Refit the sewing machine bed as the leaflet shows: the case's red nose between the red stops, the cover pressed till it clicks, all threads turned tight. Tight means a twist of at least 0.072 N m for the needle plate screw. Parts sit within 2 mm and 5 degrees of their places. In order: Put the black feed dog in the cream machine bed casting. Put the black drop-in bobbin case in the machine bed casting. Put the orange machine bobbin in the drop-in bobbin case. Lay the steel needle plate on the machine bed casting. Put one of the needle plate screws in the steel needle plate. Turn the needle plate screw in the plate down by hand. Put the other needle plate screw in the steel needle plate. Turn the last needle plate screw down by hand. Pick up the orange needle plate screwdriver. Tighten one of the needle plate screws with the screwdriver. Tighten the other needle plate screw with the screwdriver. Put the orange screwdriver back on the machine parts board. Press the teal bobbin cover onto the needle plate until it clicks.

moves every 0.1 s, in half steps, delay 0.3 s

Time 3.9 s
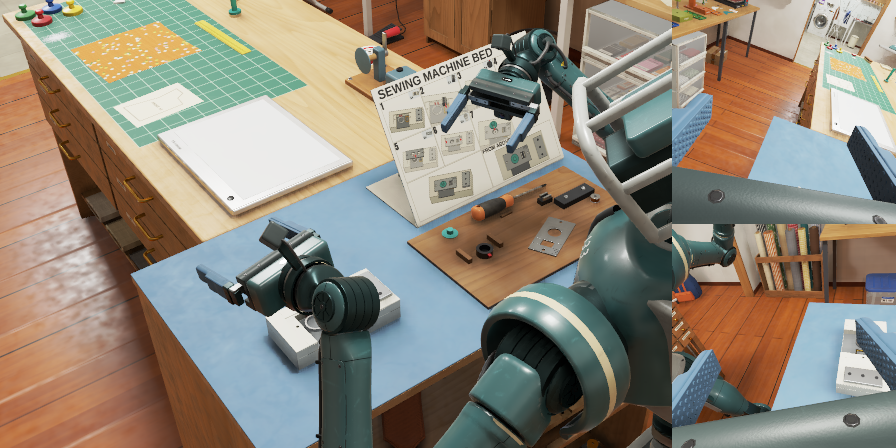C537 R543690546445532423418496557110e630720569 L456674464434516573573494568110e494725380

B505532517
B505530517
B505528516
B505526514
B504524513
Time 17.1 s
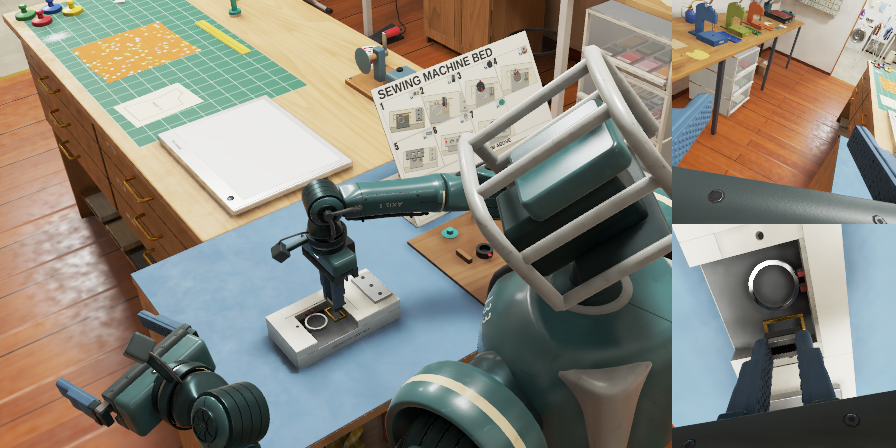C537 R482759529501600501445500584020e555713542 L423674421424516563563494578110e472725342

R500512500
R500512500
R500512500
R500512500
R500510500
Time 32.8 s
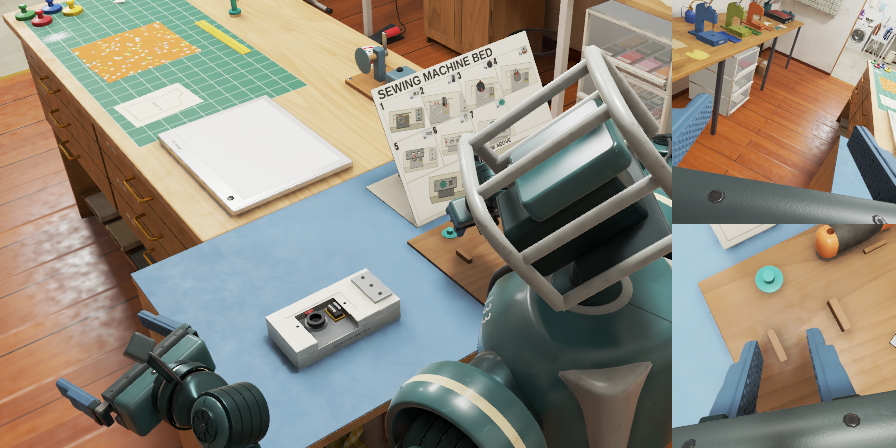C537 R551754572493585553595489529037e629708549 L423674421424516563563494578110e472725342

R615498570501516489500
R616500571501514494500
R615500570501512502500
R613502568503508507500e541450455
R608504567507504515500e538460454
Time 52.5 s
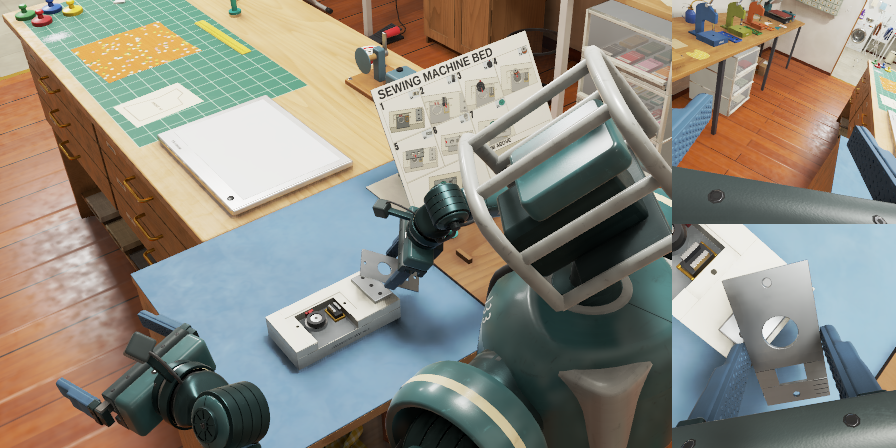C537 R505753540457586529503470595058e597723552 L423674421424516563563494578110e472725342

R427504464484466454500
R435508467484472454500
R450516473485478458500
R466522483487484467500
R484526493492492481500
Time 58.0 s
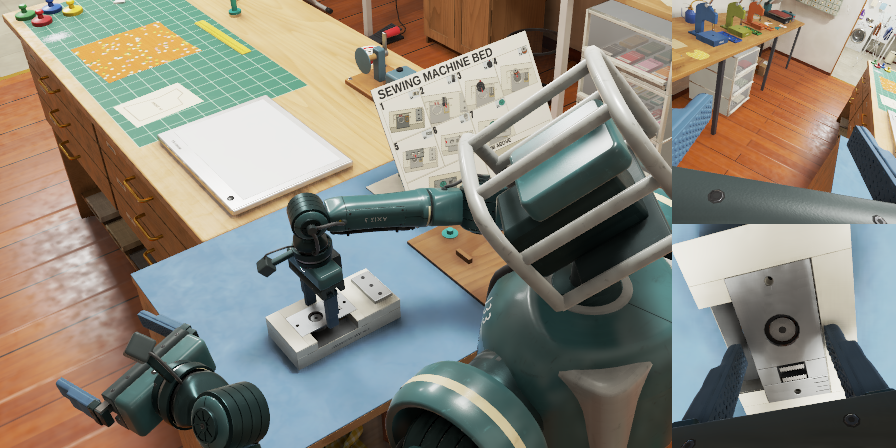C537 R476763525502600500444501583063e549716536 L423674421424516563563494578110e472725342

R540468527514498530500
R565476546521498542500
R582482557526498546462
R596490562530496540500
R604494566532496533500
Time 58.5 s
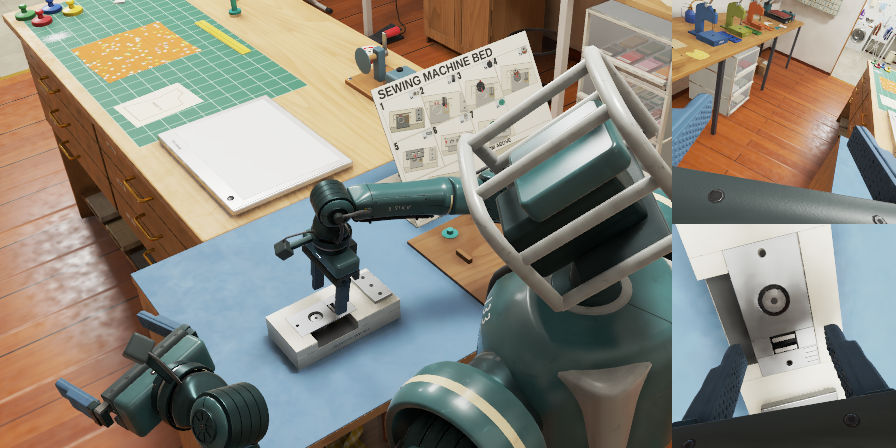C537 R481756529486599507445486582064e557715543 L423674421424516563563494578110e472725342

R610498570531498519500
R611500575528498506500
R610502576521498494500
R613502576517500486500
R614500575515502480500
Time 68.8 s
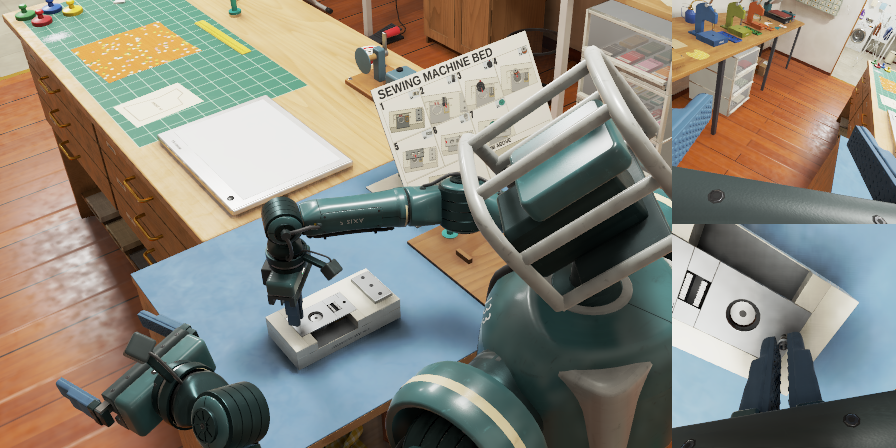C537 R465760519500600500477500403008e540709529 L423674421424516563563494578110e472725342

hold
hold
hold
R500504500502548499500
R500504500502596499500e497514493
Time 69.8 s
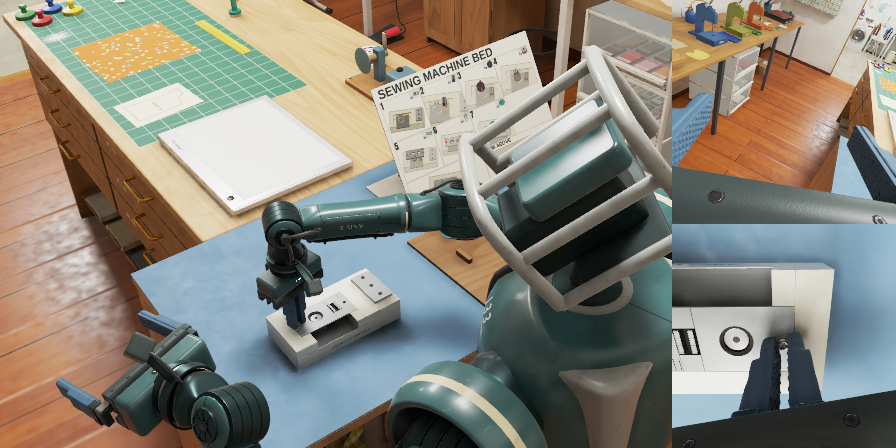C537 R465762519500600500424500436008e539711528 L423674421424516563563494578110e472725342

R499504498500620500500e498518491
R497504500500622500500
R497504500500622500500
R497504500501622502500
R497504500501620502500
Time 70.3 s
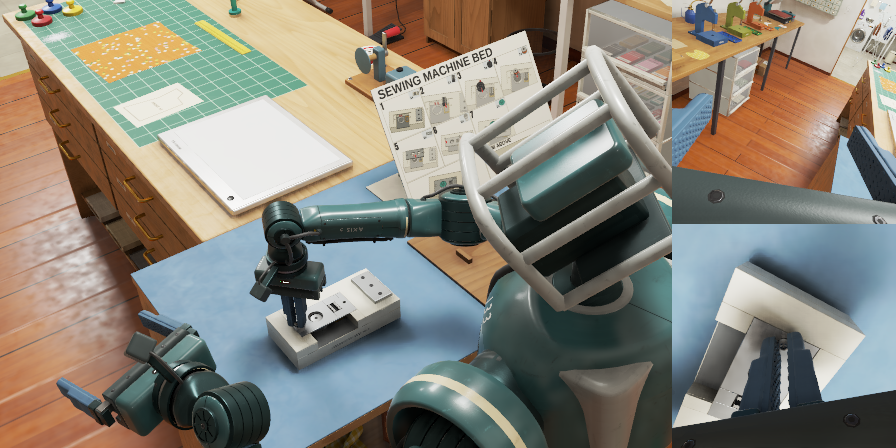C537 R466762519501600500407501537008e539714527 L423674421424516563563494578110e472725342

R496504501501620502500e498520488
R496504501501622502500
R496504501501622502500
R496504501501622502500
R494504502501622502500
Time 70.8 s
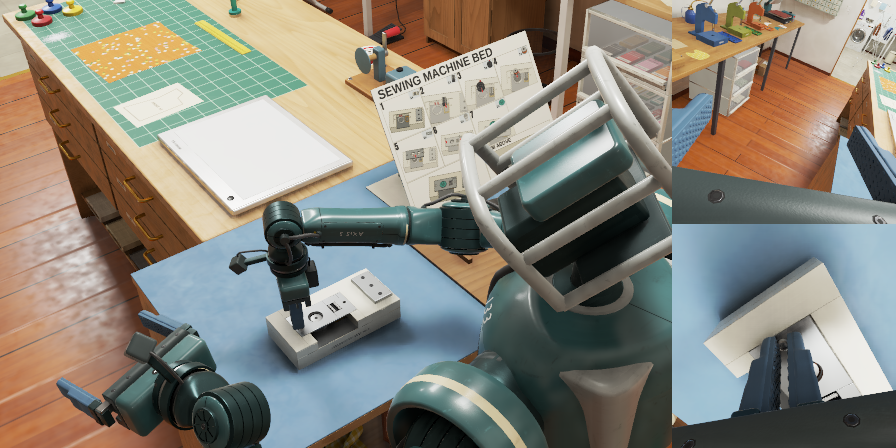C537 R466762518501600500489500599008e539718525 L424674421424516563563494578110e472725342

R494504502501620502500
R495504504501620502500
R495504504501622502500
R495504504503622500500e500498500
R497506503502622499500
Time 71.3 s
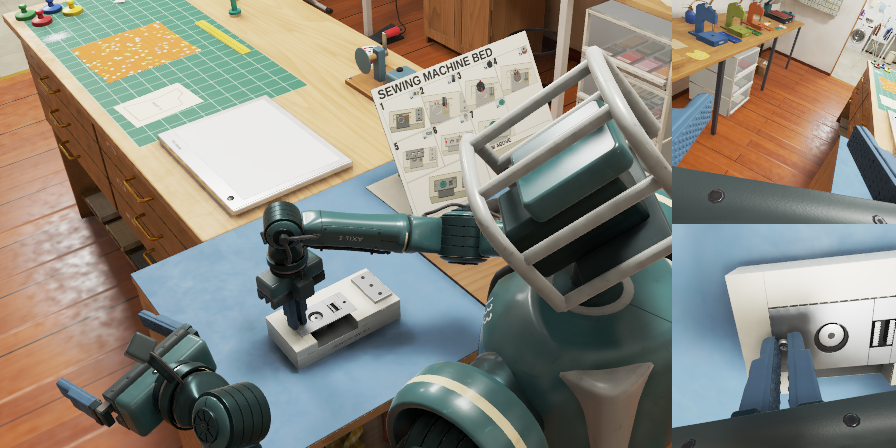C537 R466762518501600499582500557008e539721523 L424673421424516563563494578110e472725342

R498506504500622500500e500502500
R498506504500620500500e500502500
R498506504503620500500
R498506504502614499500
R500506503500574500500
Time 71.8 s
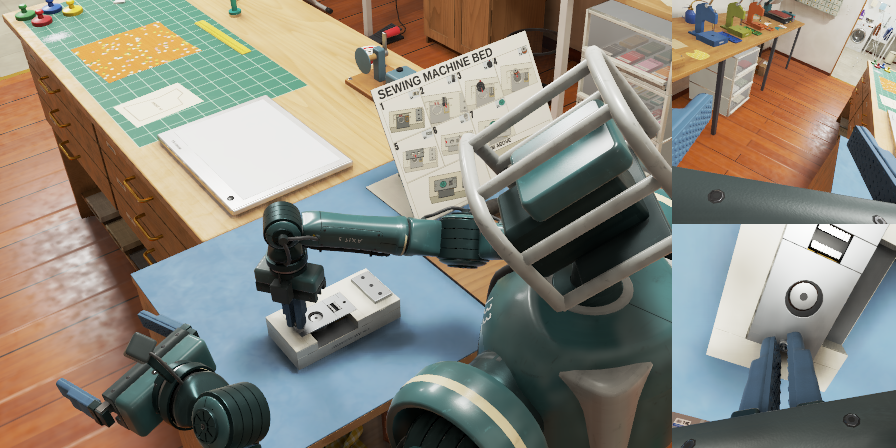C537 R465762518501600499589499454008e538722522 L423674421424516563563494578110e472725342

R500506503500530500500
hold
hold
R500500500
hold
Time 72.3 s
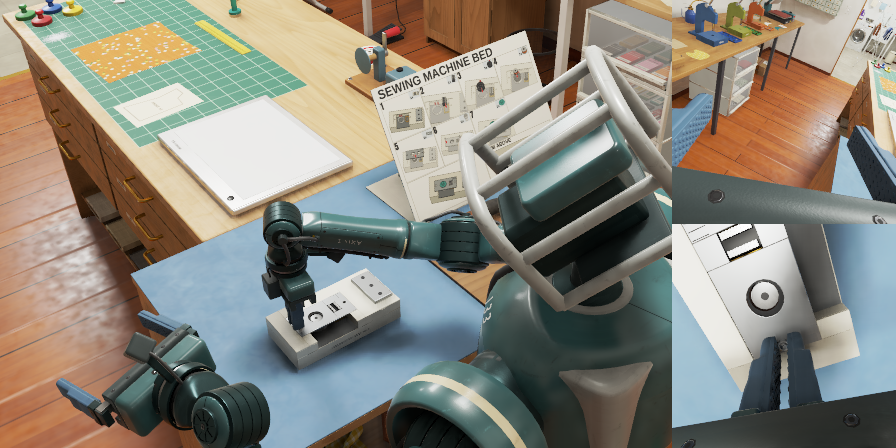C537 R465762518501600499543499410008e538723521 L423674421424516563563494578110e472725342

hold
hold
R498500501500500500510
R500500500500500500508
hold
hold
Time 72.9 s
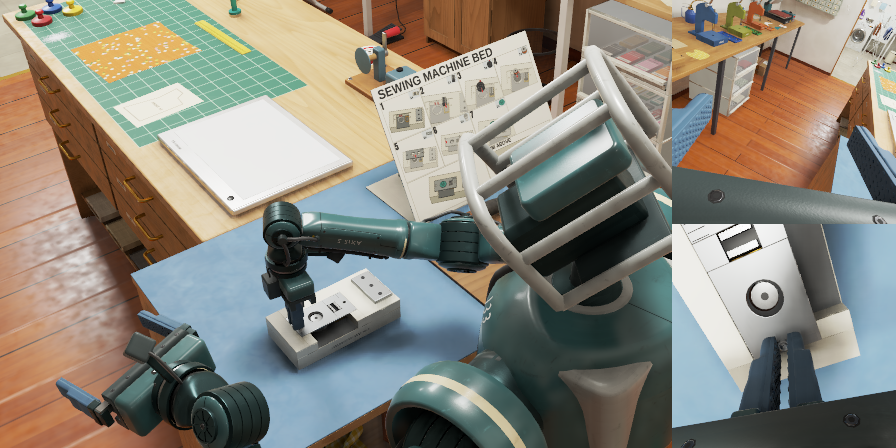C537 R465762518501600500543499410008e538723521 L423674421424516563563494578110e472725342

R500500500500496500500
R500500500500460500500
R500500500500414500500
R500500503500384500500
R500500503498376501500
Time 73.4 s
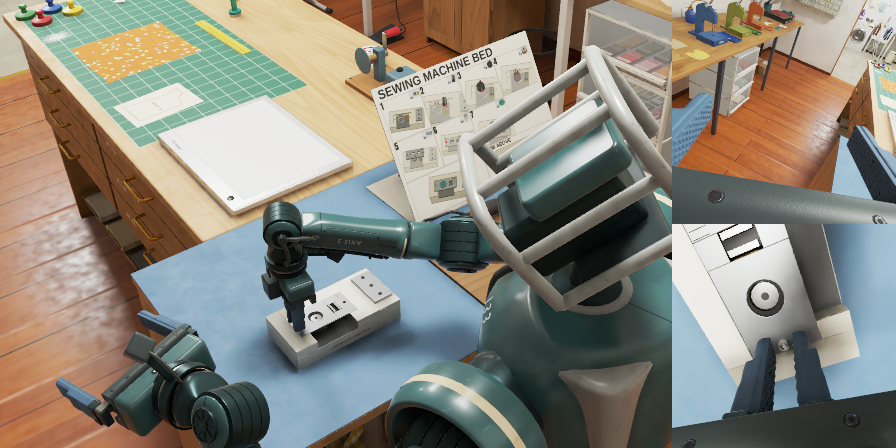C537 R465762518501600500546499411016e538723521 L423674421424516563563494578110e472725342

R501500502498376501500
R500500500500376500500
R500500500500374500500
R500500500498376501500e503492507
R500502500498376501500
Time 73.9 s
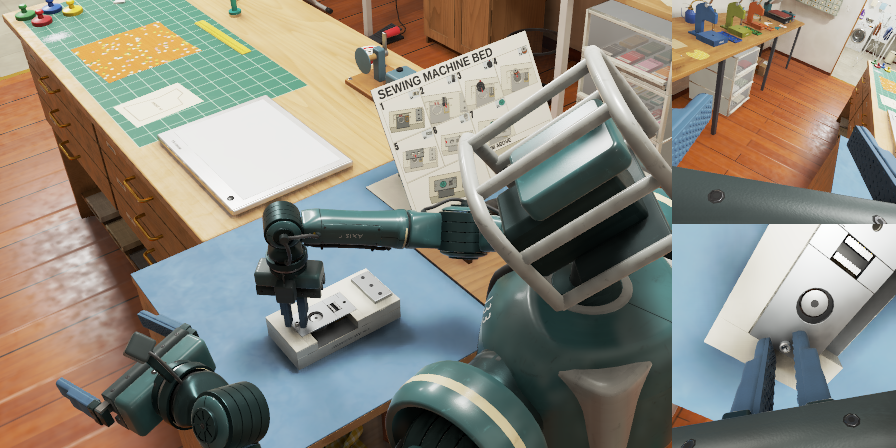C537 R465762518501600499600499495016e539719524 L423674421424516563563494578110e472725342

R499502498500376500500
R500500500501376502500
R500500500498376501500
R500500500498374501500
R498500501500376500500
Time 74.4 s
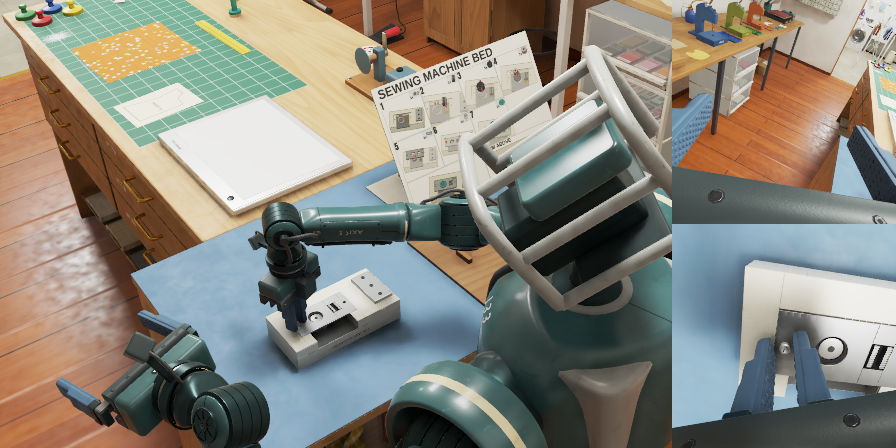C537 R465762518501600500548500588016e539716526 L423674421424516563563494578110e472725342

R500500500500376500500
R500500500500376500500e500492503
R500500500498376501500
R500502500500376500500
R500500500500374500500
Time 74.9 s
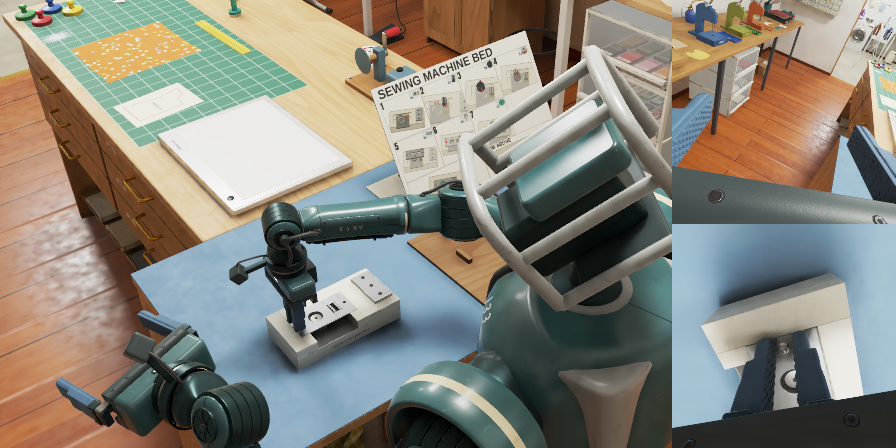C537 R465762518501600500441500581016e539712528 L423674421424516563563494578110e472725342

R500502500500374500500
R500502500498376501500
R500502500500380500484
R500500500500416500500
R498502501500464500500
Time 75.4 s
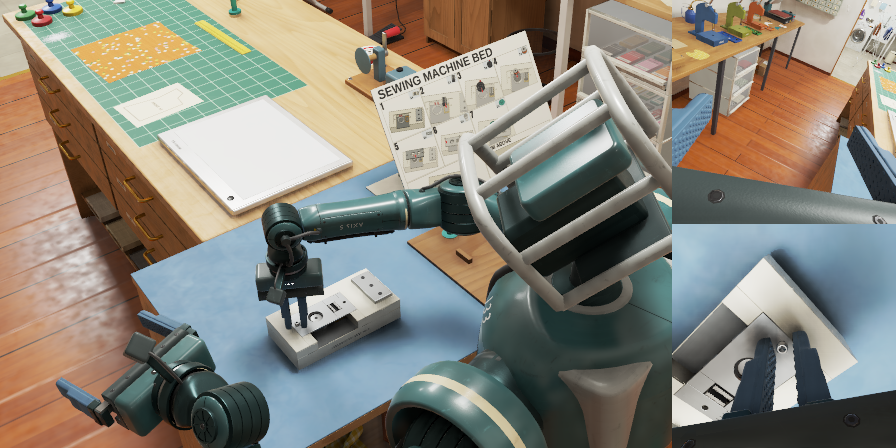C537 R465763519500600500402500482016e539709529 L423674421424516563563494578110e472725342

R498500501500492500500
R498500501500504500500
R498500501500542500500e500510497
R497500500500588500500
R497500500500616500500
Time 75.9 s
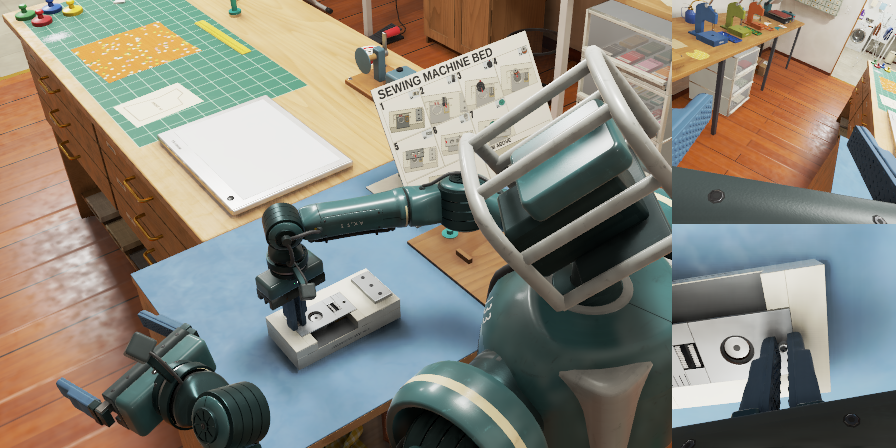C537 R465763519501600500422500438008e540708530 L423674421424516563563494578110e472725342

R497500500500626500500
R497500500500628500500
R497502500500628500500
R497502500501626502500e502516496
R497502500501626502500
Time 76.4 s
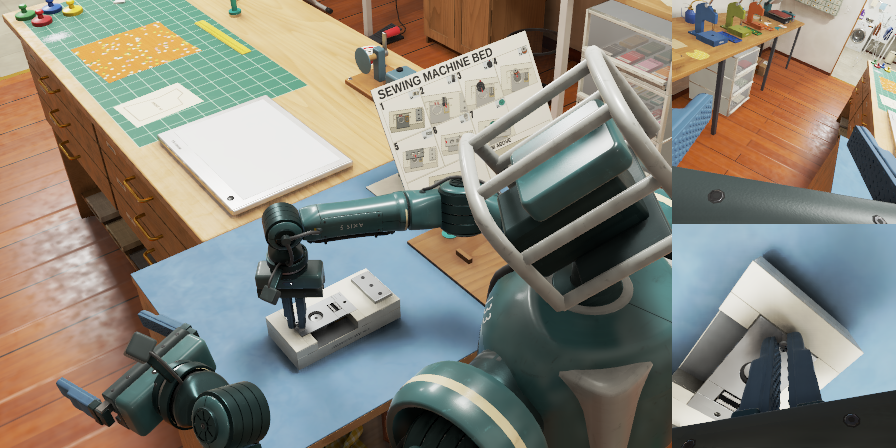C537 R465763519501600500402501518008e539710529 L423674421424516563563494578110e472725342

R497502500500626500500
R497500500500626500500
R497500500500628500500
R497502500502628499500e498518488
R497502500502626499500
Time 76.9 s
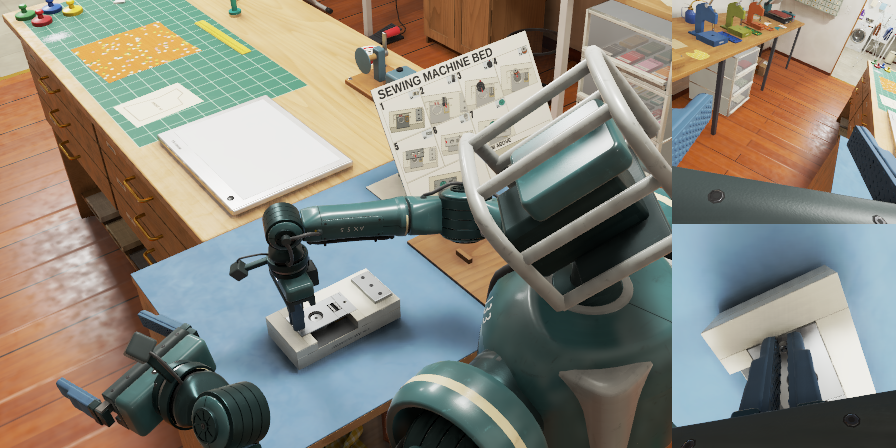C537 R466763518501600499473501596008e540713528 L423674421424516563563494578110e472725342

R497502500501626502500
R498500501501626502500
R498500501500628500500
R498500501500626500500
R498500501500626500500
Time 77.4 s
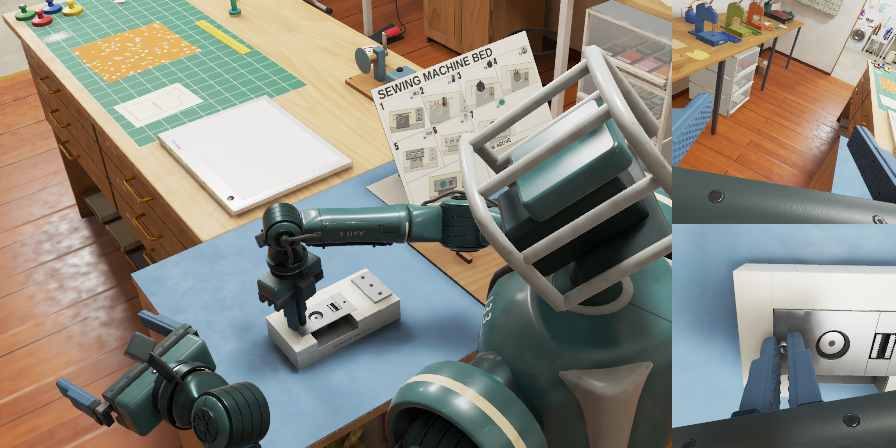C537 R466763518500600500575500566008e539716526 L423674421424516563563494578110e472725342

R498500501502626499500e497520484
R498500501502626499500
R498500501500626500500
R498500501500622500500
R498502501500584500500
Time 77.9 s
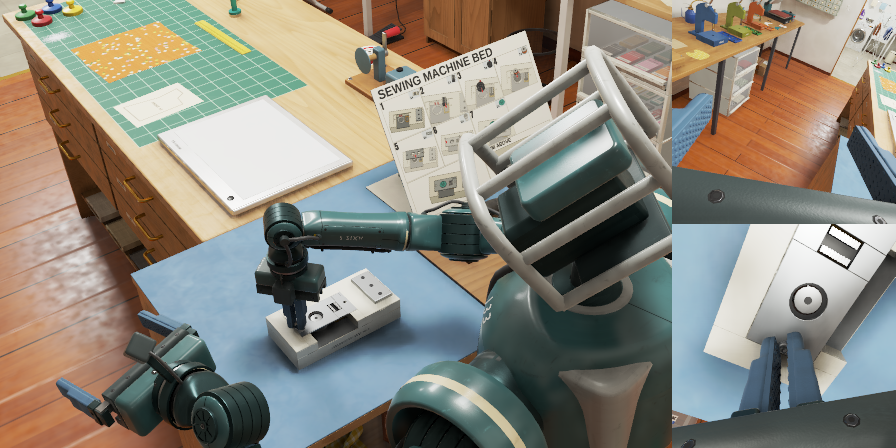C537 R465763518501600500592499460008e539720524 L423674421424516563563494578110e472725342

R498500501500538500500
hold
hold
R498502501500500500510
R498502501500498500508
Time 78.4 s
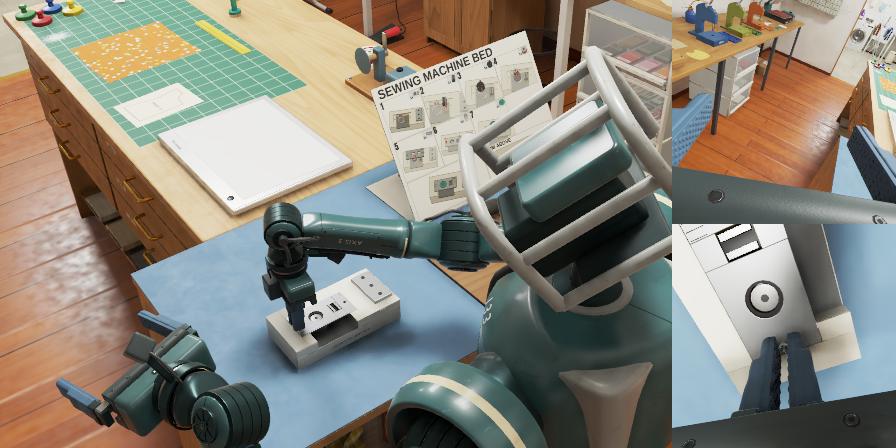C537 R465763518501600499543499410008e539723521 L423674421424516563563494578110e472725342

hold
hold
R500500500500498500500
R500500500500460500500
R502498499500412500500
R502498499500384500500
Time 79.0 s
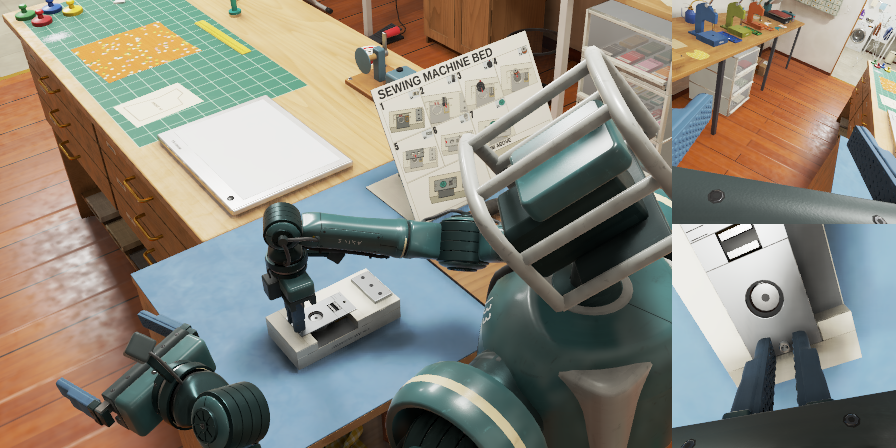C537 R465763518501600499543499410016e538723521 L423674421424516563563494578110e472725342

R502500499498376501500
R500500500498374501500
R500500500500376500500e502490506
R498500501500376500500
R499500498498376501500
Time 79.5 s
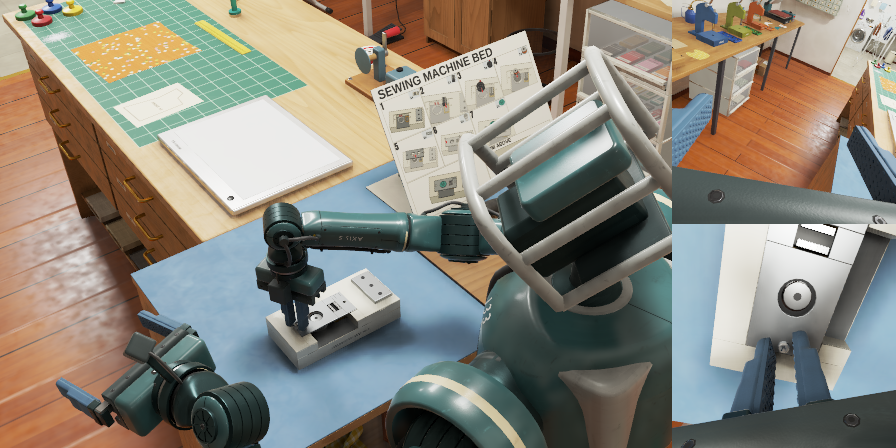C537 R466762518501600500593499463016e539720524 L423674421424516563563494578110e472725342

R500500500498376501500
R500500500500376500500
R498500501500376500500
R500500500498376501500
R500500500498376501500
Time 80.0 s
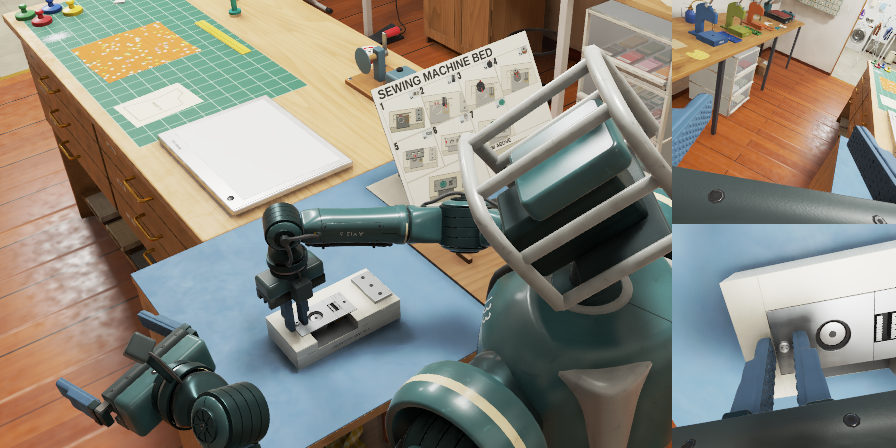C537 R465763518501600500574500567016e539717526 L423674421424516563563494578110e472725342

R500500500500376500500
R500500500500376500500e500492503
R500500500498376501500
R500500500498376501500
R498500501500374500500
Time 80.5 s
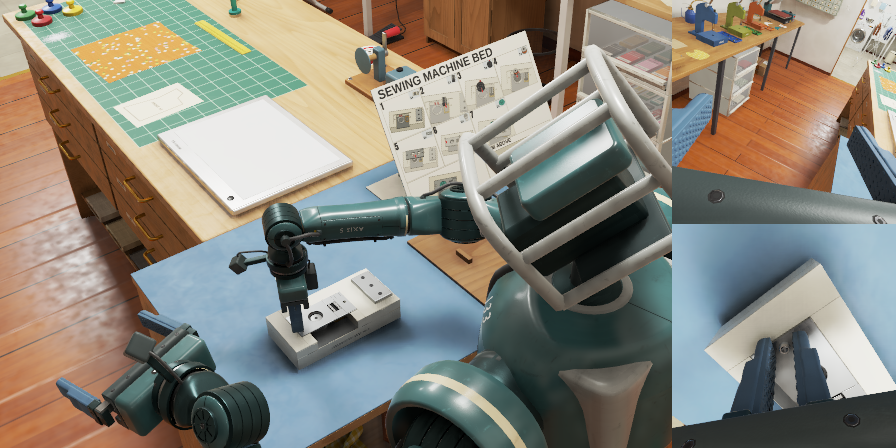C537 R465763518501600500472500596016e539712528 L423674421424516563563494578110e472725342

R500502500500374500500
R500502500500376500500
R500502500500376500500
R499502498497380500484e500496500
R500502500500414500500
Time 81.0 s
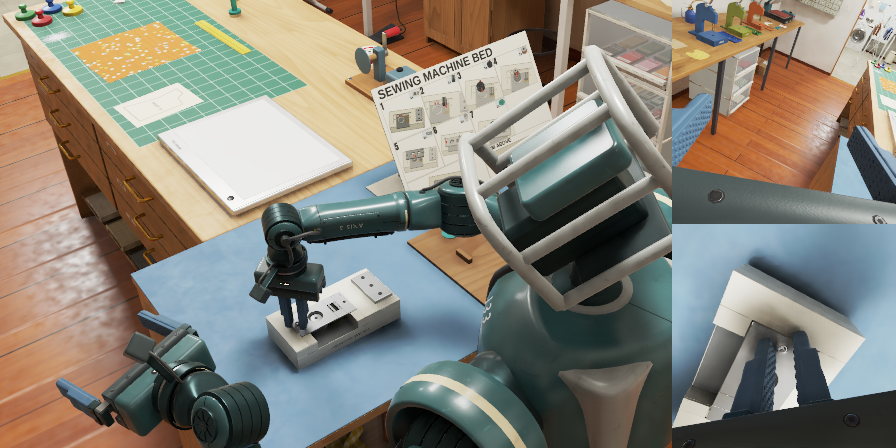C537 R465763518501600500401500516016e539710529 L423674421424516563563494578110e472725342

R500502500500462500500
hold
R499502498500504500500
R499502498500542500500
R499502498500590500500
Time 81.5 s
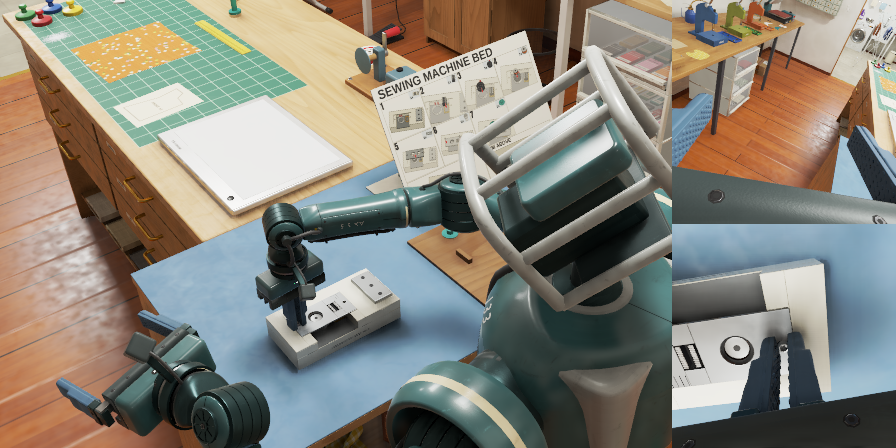C537 R465763519500600500422500438008e540708530 L423674421424516563563494578110e472725342

R499502498500618500500
R499502498500626500500e501516494
R499502498500626500500
R499502498500628500500
R499502498500628500500
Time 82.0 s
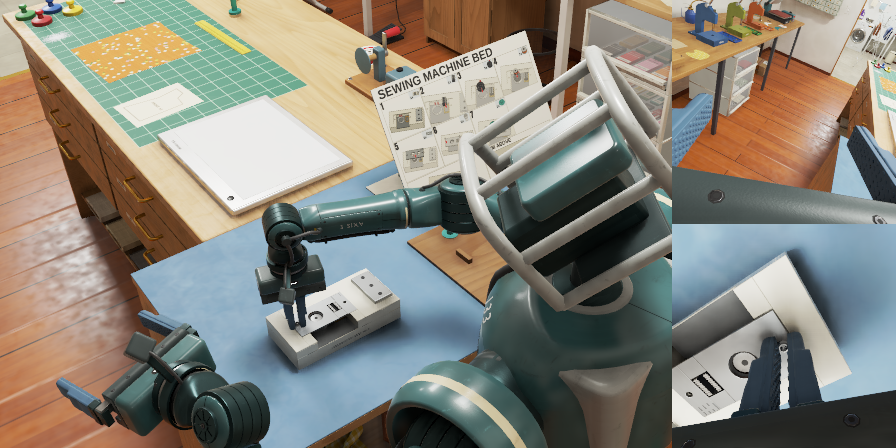C537 R465763519501600500401501484008e540709529 L423674421424516563563494578110e472725342

R499502498500628500500
R499502498500628500500
R499502498500626500500
R499502498500626500500e499518493
R499502498500626500500
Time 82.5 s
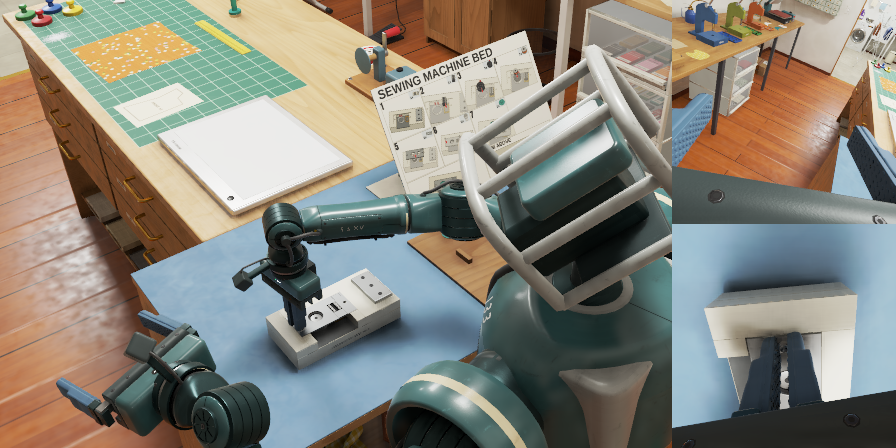C537 R466763518501600500443501582008e540712528 L423674421424516563563494578110e472725342

R500502500500626500500
R500502500500626500500
R500502500500626500500
R499502498500626500500e497520487
R499502498500626500500
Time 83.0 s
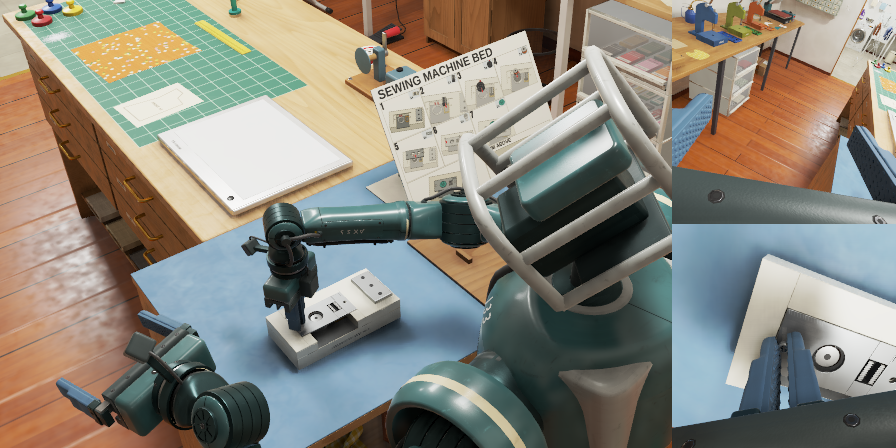C537 R465763518500600500549500587008e540715527 L423674421424516563563494578110e472725342

R499502498500624500500
R500502500499624498500
R500502500500624500500
R500502500500626500500
R500502500500622500500
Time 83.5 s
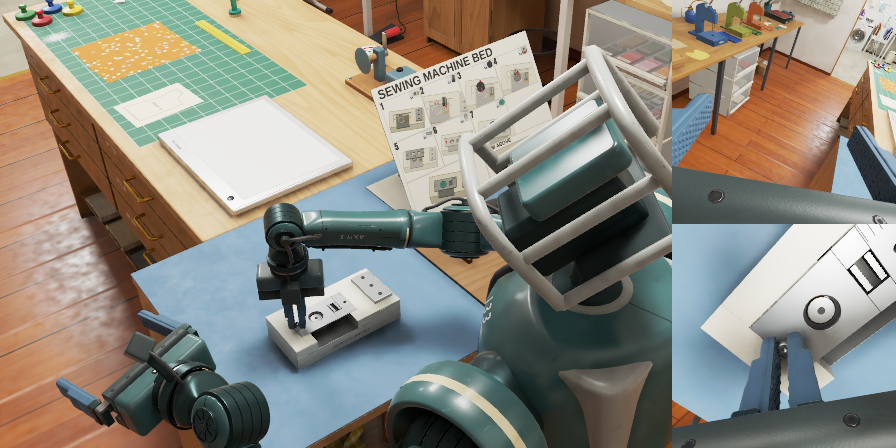C537 R465763518500600500600500493008e539719525 L423674421424516563563494578110e472725342

R500502500500584500500
R500502500500536500500
hold
hold
R500502500500500500510
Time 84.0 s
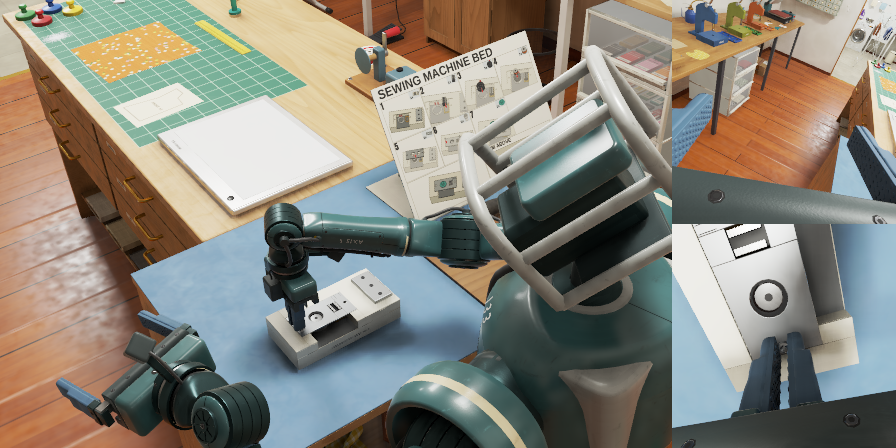C537 R465763518500600500546500411008e539723522 L423674421424516563563494578110e472725342

R500502500499500498508
hold
R499502498500498500500
R500502500500496500500
R500502500500458500500e503502500
